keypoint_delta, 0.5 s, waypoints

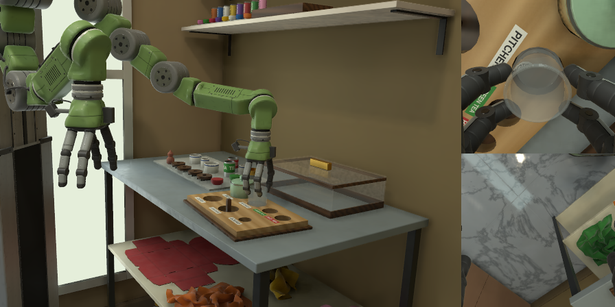R -280 220 879, 0 100 0, 16 0 99, 126, tips 18 -74 147, 18 74 147, -18 74 147, -18 -74 147. L 94 359 1286, 0 100 0, 46 0 89, 42, tips 19 28 146, 18 -30 146, -18 -29 146, -18 28 146. Base. Camera 429, 1 19 98, 100 -3 0

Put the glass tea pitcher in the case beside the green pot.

R500500500 L499500500505500507498500494t500504500i500497500m500495500r500504500 B500500500
